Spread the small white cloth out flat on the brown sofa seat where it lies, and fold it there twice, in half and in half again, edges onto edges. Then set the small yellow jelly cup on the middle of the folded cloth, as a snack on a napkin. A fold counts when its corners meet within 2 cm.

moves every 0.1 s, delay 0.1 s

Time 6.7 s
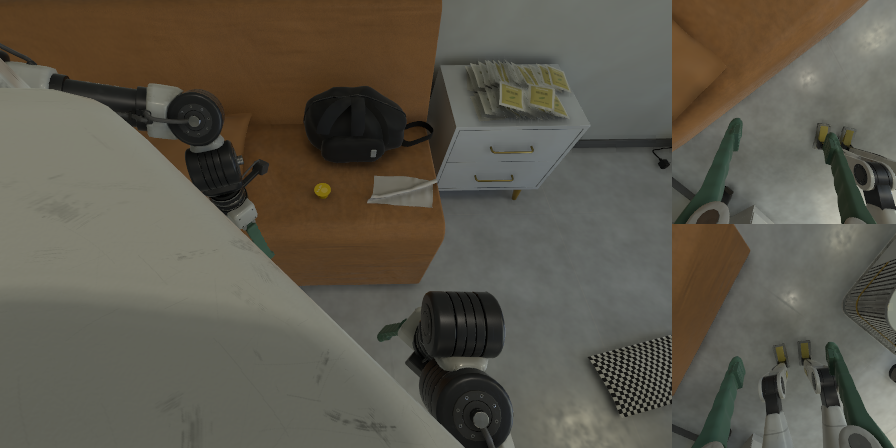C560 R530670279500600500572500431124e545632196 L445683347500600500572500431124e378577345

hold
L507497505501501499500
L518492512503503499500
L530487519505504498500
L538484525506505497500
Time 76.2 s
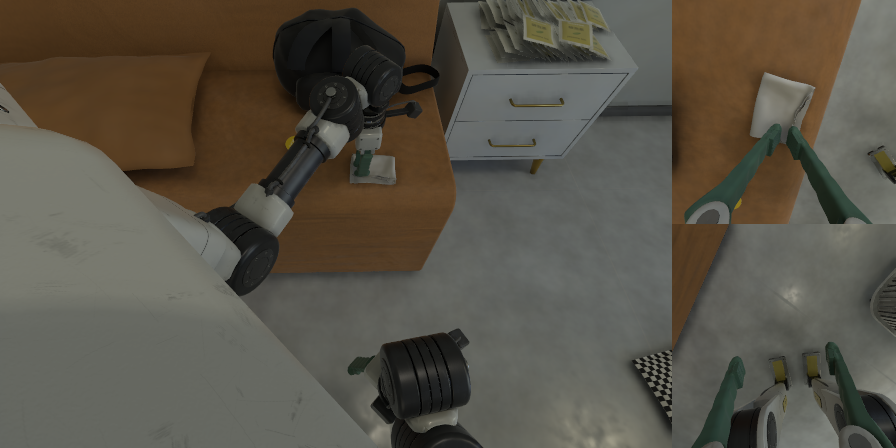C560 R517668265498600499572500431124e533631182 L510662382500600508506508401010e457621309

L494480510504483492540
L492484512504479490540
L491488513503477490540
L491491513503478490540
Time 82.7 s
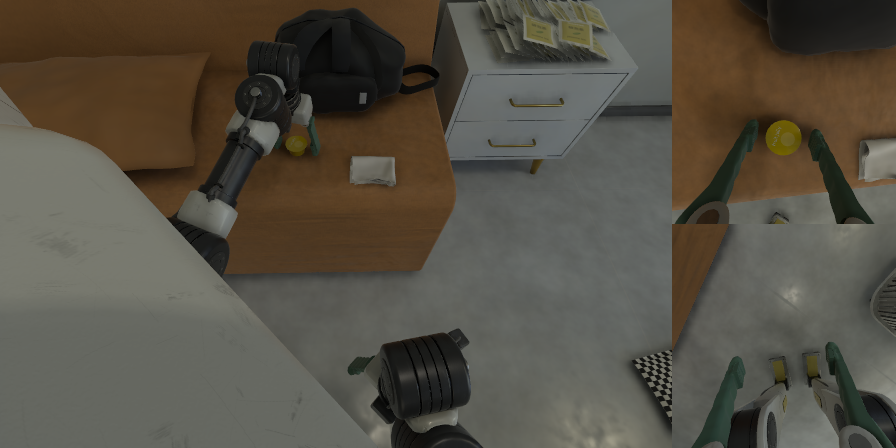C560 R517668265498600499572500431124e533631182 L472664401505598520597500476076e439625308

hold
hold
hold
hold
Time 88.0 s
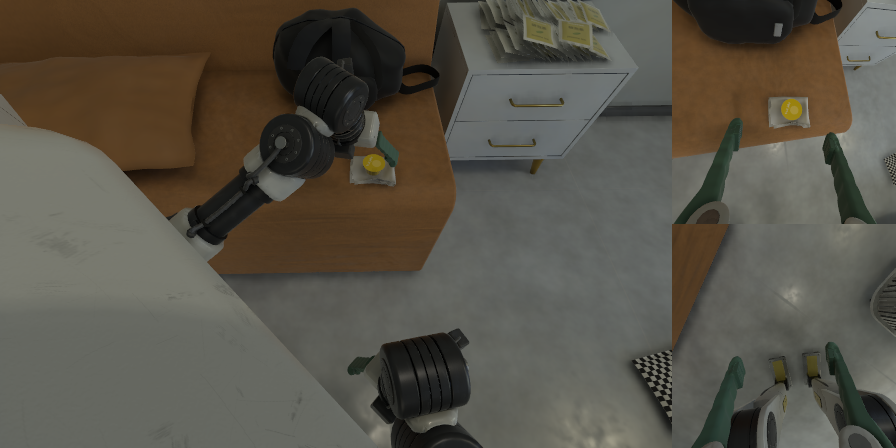C560 R517668265498600499572500431124e533631182 L507640373521589540596489475124e429626306

done
